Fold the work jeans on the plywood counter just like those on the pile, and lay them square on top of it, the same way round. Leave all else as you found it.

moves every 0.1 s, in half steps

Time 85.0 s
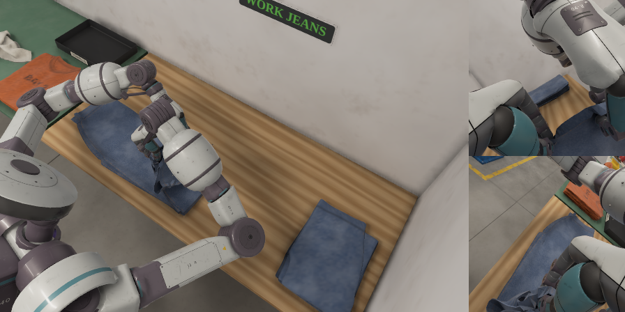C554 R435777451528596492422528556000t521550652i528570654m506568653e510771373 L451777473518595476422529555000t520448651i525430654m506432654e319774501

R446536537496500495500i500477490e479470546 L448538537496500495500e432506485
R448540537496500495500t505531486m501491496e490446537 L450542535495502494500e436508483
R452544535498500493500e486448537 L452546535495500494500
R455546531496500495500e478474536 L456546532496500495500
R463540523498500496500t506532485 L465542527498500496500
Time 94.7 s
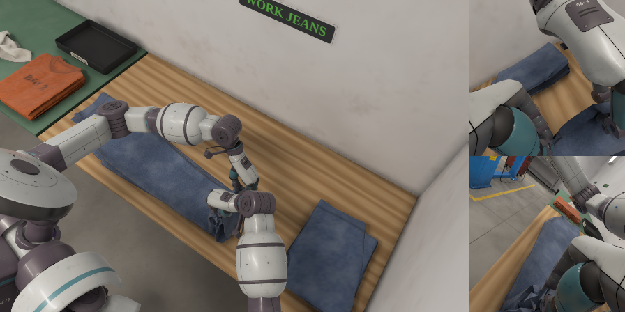C554 R494800409498599514419491558000t518550653i526568655m505566654e521782284 L511800431487599497419491558000t520448651i525430654m506432654e396772487

R471464519498500499500t505516495i504487496m501496498 L472462522
R470462520t503517494 L469462522498500499500e472480522
R468460524500500497500i499487495 L468458524
R465458524498500496500m501495498 L465456527497498498500
R465456524 L465456524
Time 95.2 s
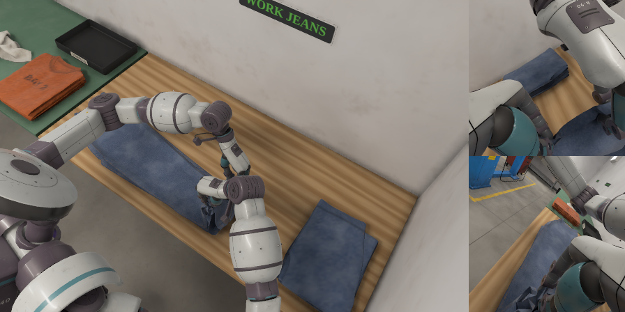C554 R486790414501599512419493558000t521550653i531568655m505566654e524780294 L503789437489599496418493557000t520448651i525430654m506432654e388768492

R465454527497500498500 L464456526497500498500
R464454526498500496500e514478552 L464452526498500496500
R463452527498500496500 L462450529498500496500
R461452526496500495500t502519493i499486495 L459450529496500495500
R459454529496500495500t502517494i499487495 L458454531496500495500
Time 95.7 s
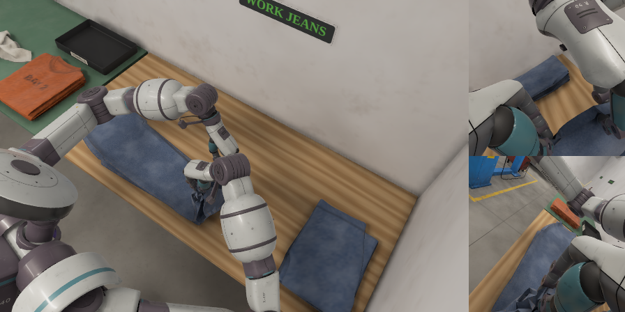C554 R476777421504599510418498558000t521550653i531568655m506566654e527775309 L493777443493600494418498557000t520448651i525430654m506432654e378765497

R454460533496500495500 L454460533495500494500e449488519
R448466537493500492500 L448466537493500492500
R444470539493500490500t502518494 L444470539492502491500
R443490540492500487500 L443492540491502488500
R443510540491500486500 L445512541489500487500
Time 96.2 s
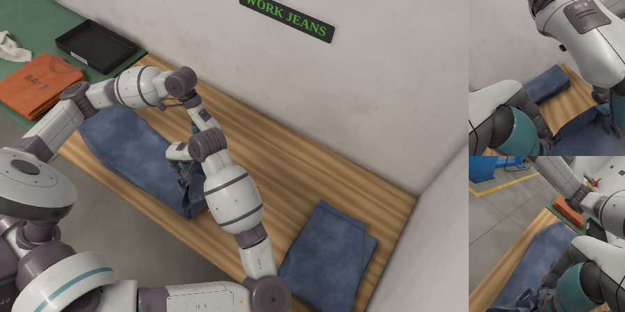C554 R463769431513599504419508558000t521549654i531568655m506566654e527768331 L480769453502599488419509558000t520448651i525430654m506432654e361766502

R447530538491500486500 L446532540489500487500
R448538537491500486500t503521492i498485494m500494497 L448542537489500487500
R451544533491500488500t503525490i498483493m501493496e484496563 L452548535491500488500e414536496
R454546533493500490500t504528489i499480492m501492496 L455548531493500490500
R458550531494500491500t505531486i499478490m501491495 L456550530494500491500
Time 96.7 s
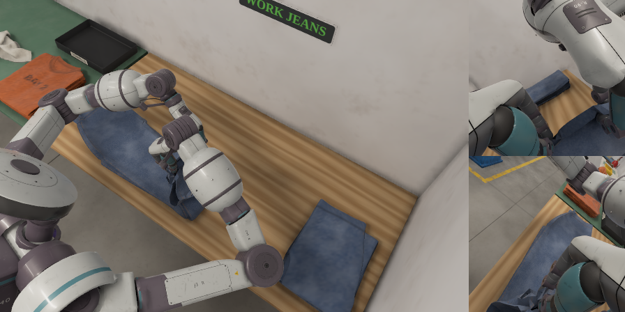C554 R450780440524597495421523557000t521550654i530568655m506565654e522766350 L467780462513597480420523556000t520448651i525430654m506433654e338776502

R457552528496498492500t505534484i499476489m501490495 L459554529493500492500
R458552526496498492500t505536483i497475488m501489494 L460556530493500492500
R460552528496500492500 L460554530493500492500
R459552529496500492500 L459552529493500492500
R457550528496500492500t505536483 L459550529494500491500e437514484
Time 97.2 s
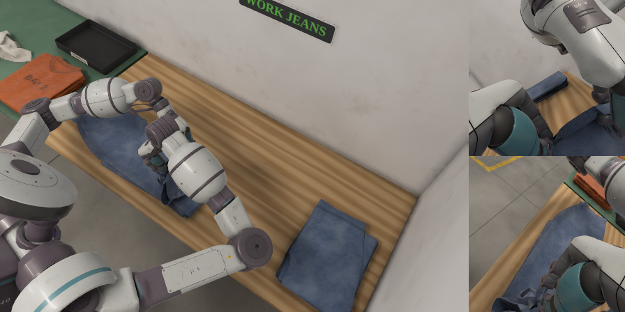C554 R440794447532594490423532555000t522550654i532567655m507565654e516770363 L457794470520594474423532554000t520448651i525430654m506433654e320784497

R458548526494500491500 L460550528494500491500
R460546528494500491500 L460548528494500491500
R462546529494500491500 L460548528493500492500
R463544527496500492500 L462546529493500492500
R461542526496500492500 L463544527495500494500
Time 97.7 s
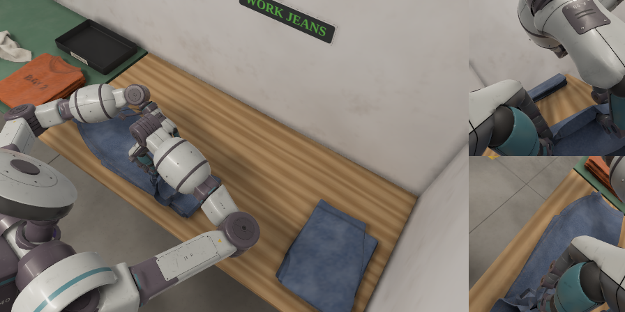C554 R429806455539591484426541553000t522550654i532567655m507565654e507773376 L446806477528591468425541552000t520448651i525430654m506433654e305788492

R462542524495498494500 L464542526496500492500
R464540526496498492500 L465542524496502492500
R465538524496500492500e469502539 L465540524495502494500e468506486
R465536524498500493500 L468538524495500494500
R466532522496500495500 L468534524496500495500
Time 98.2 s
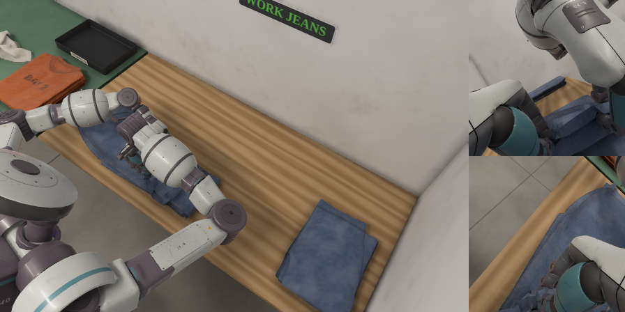C554 R420817461545587480429549551000t522550654i532567655m507565654e498775387 L437817483534587464429549551000t520447651i525430654m506433654e296791488

R467528521 L468528524497500498500
R469524522 L468524524
R469522522 L470520520500500500500
R471516519 L474518518
R482508511 L483510513
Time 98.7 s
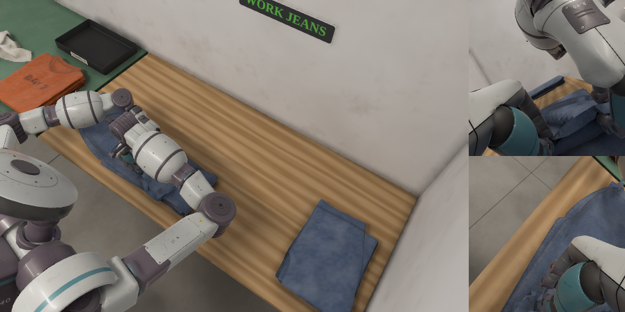C554 R412823467546586479429550550000t522550654i532567655m507565654e490778394 L429823489535586463430551550000t520447651i525430654m506432654e290791485

Rt504533485i497478490m500490495
R500500500t503530487i497480491m499491496 L500500500
Rt503523491i499484493m499494497
Rt503518494i501487495m500496498
hold
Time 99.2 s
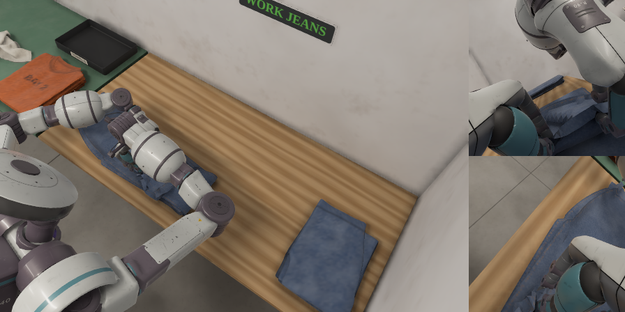C554 R411823467546586479429550550000t521550654i531567655m505565654e490778395 L429824489535586463430550550000t520448651i525430654m506433654e290791485

R500500500
L499500502
hold
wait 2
R494504505 L492504504
R488508509 L485508511
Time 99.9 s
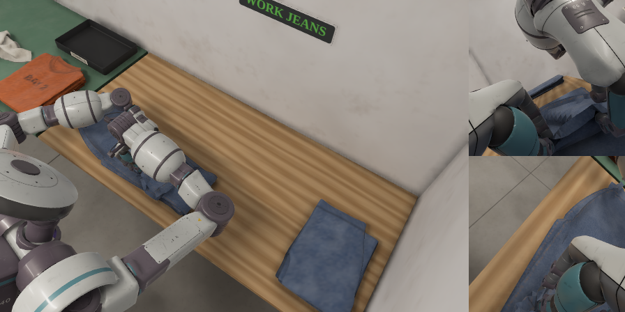C554 R411824468546586479429550550000t521550654i530568655m506565654e489778395 L427824490535586463430550550000t520448651i525430654m506433654e289791485

R483510510 L481510513e488490499
R485508511 L483510513
R487506508 L488506509
R491506506t503518494 L492504507
R496502502503500502500t502512496i500492497m500499499 L496500502502500504500t504480492i504518493m500505497
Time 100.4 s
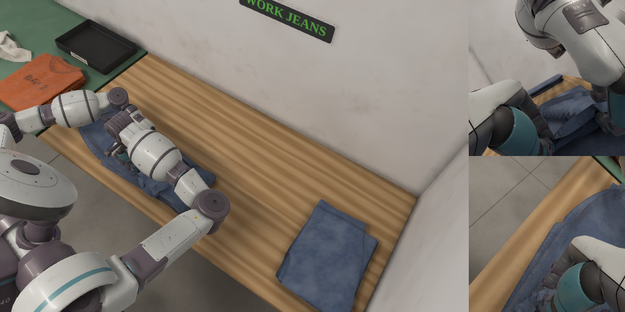C554 R407826470546586479429550550000t521550654i530568655m506565654e486779397 L424826493535586463429550550000t520448651i525430654m506432654e287789484

R500496500505500506500t501506498i500495498 L501498498504500508500t503495498i504509497m500501499
R504494498507500508500t501497499i500502499m500505500 L504494498506500509500t501509502i503497500m500494501
R504494498506500509500t501499499i499499499m500501500 L504492498507500508500t500508502i502499500m500496501
R504494498506500509500t501496499i499502499m500505500 L501494498505500506500t499511502i501495500m500493501
R501492498505500506500m500503501 L500492500505500506500t500505501i501498501m500498501
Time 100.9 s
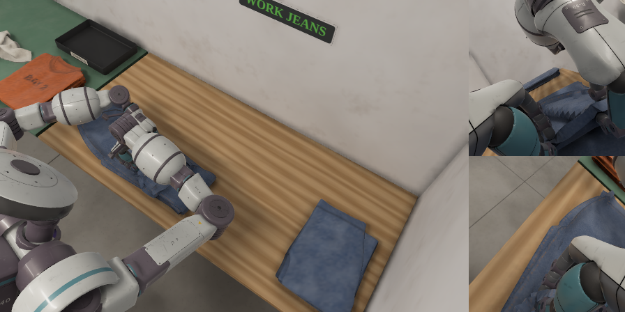C554 R408824470540590484426542553003t521546653i530570654m506570654e489781393 L424825493529590467426543552010t521457653i530427654m506427654e288787486

R500492500505500506500t501494500i500505499m500505500 L500492500506500509500t500505500i500495500m500495500
R498490503506500509500t500497500i500503500m500502500 L497490500506500509500t500501500i500499500m500499500
R494486505506500509500t500495501i500505501m500505500 L494486505505500506500t500504500i500496500m500496500
R488480509505500506500t500498500m500503500 L488480509505500506500t500501500i500499500m500499500
R481472513505500506500t500495500i500505500m500506500e497490508 L482470511504500508500t500504500i500496500m500496500
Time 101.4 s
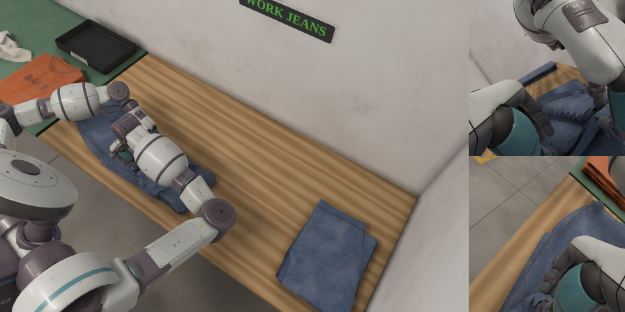C554 R405821471534593489423534554015t521540653i529576655m506576654e491783391 L422821494522593472423535554018t521461653i530423655m506423655e288783488

R475462517506500509500t500499500i500501500m500501500 L477460515506500509500t500501500i500499500m500499500
R477450518507500510500t500496500i500503500m500504500 L474450518507500510500t500504500i500496500m500496500
R479446515507500510500t500494500i500506500m500506500 L475444517507498510500t500506500i500494500m500494500
R488454509506504509500t500491500i500509500m500509500 L475446521505492506500t500509500i500490500m500491500e478456503
R498466503502510507500t500489500i500511500m500510500 L472452524505486504500t500510500i500490500m500490500e467452498
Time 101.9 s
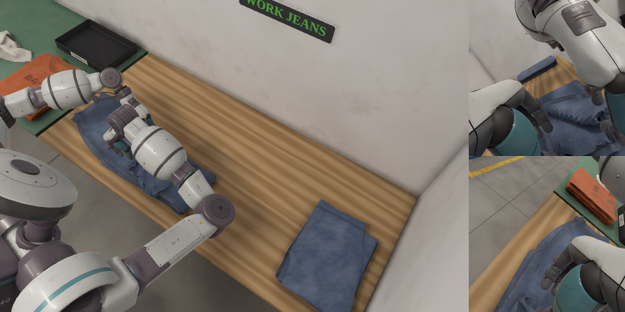C554 R400809475525596493422524558032t521532653i530584655m506584654e489780394 L415808499516596478419525553034t521469653i530414655m506415654e284774489

R504472501502512507500i500508500m500508500 L469458529503484502500e460452493
R507472498502512507500 L466462532504482501500
R514476495501512506500 L467466535504482501500
R516478495501514506500 L466470537504482501500
R519480494502514507500 L464474538503482502500
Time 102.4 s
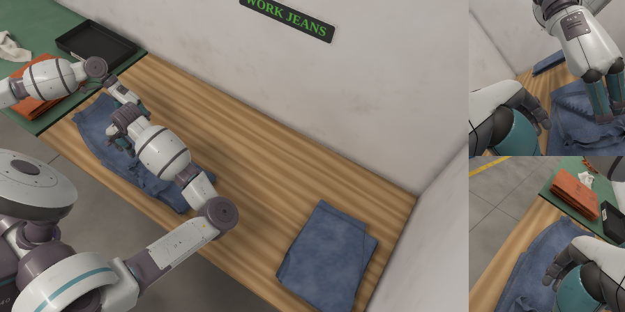C554 R403802474519598492428519567044t521526653i530590655m506591654e492780392 L406799509518597485411523540045t521474653i530409655m506409654e274761486

R522482491502512507500 L463476540503482502500
R524484491500512507500 L465476541504482501500
R524486491500512507500 L465478541506480502500
R524490491502512507500 L464482543506480502500
R527490490502512507500 L462482542504482501500
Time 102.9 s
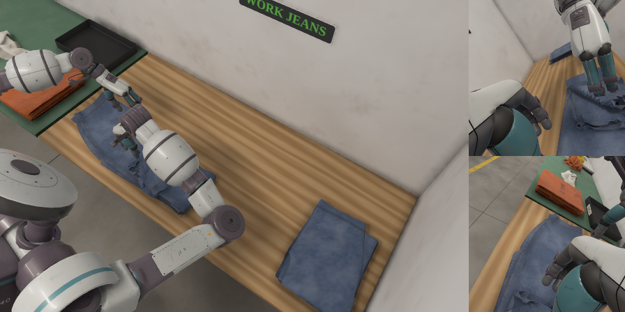C554 R409798472511599493435513575044t521526653i530590655m506591654e497781385 L397793520518598492405520524045t521474653i530409655m506409654e265749482

R528492488501512506500 L464482543504482501500
R527494487501512506500 L462484544506482502500
R525496489501512506500e521502471 L462486544505482504500
R524496491501512506500 L465488541503482502500
R515496493 L478492526
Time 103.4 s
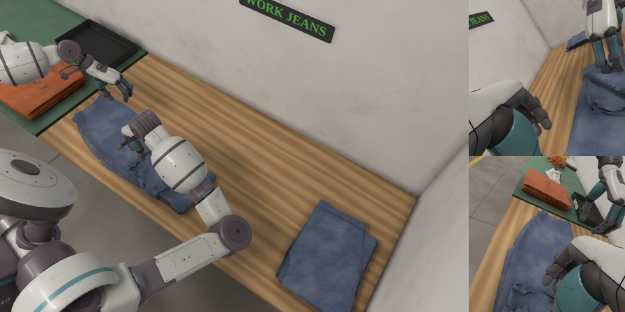C554 R416797469505600493443509582044t521526653i530590655m506591654e502783378 L387789532518598498402518509045t521475653i530409655m506409654e259737477

R505500496
R502500501500500500500
hold
hold
hold
L501500498
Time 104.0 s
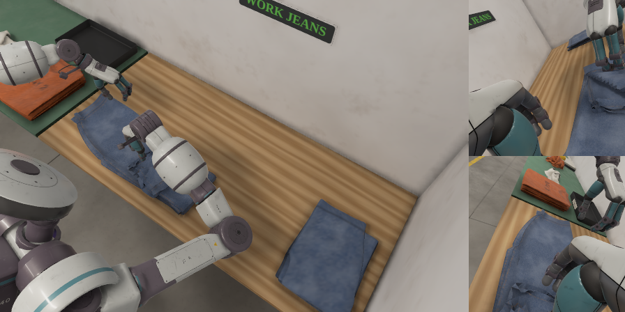C554 R416796469505600493443509582044t521526653i530590655m506591654e503783377 L387789532518598498402518509045t521475653i530409655m506409654e259737477

hold
hold
hold
R507506488503502502500t500497500i500503500m500503500
R513510475506504505500t500494500i500505500m500505500
R519512464508504506500i500505500
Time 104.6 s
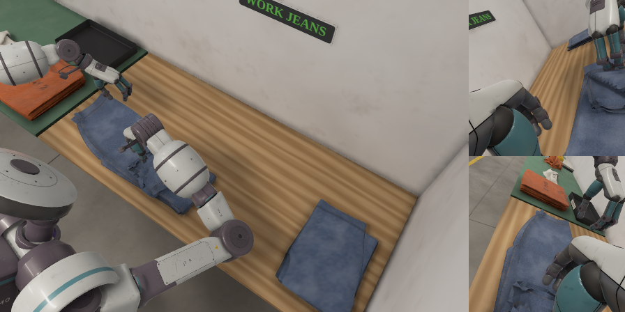C554 R417798466503600495444506583049t521523653i530593655m506593654e504785373 L387789532518598498402518509045t521475653i530409655m506409654e259737477

R522514459508504506500
R523516455511504505500
R525520452511504505500 L500500500
R528520448511506508500
R529520447511506508500
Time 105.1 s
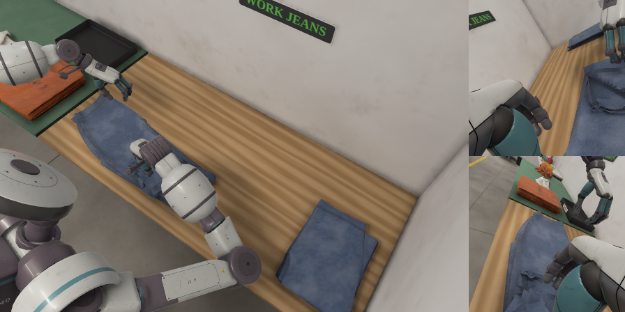C554 R423802455498600505448495585055t521520653i530596655m506596654e511794354 L387789532518598498402518509045t521475653i530409655m506409654e259736477

R530520445512506507500
R529522447512504507500
R528520448510504507500
R527520450510506507500
R526518455510506507500
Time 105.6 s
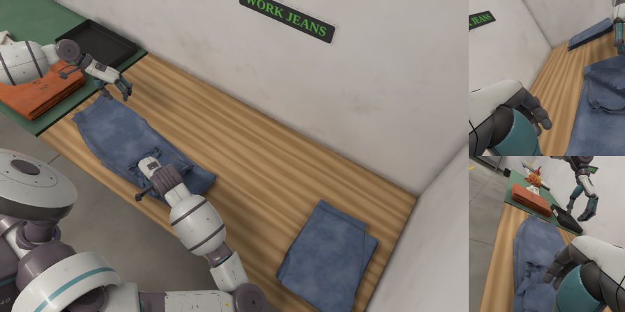C554 R431807441492598516453482586055t521520653i530596655m506596654e514802328 L387789532518598498402518509045t521475653i530409655m506409654e259736477

R524518458510504507500
R519516464508504506500
R516512472506504505500
R509506484
R502504494500500500500
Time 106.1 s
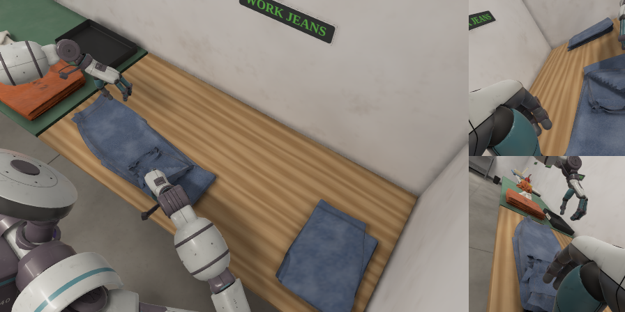C554 R435810433488597523457474586055t521520653i530596655m506596654e514804310 L387789532518598498402518509045t521475653i530409655m506409654e259737477

hold
hold
R500502510498498499500t500503500i500498500m500498500
R500504517497494498500t500502500i500499500m500499500
R498508523495492496500t501510499i500494499m500497499
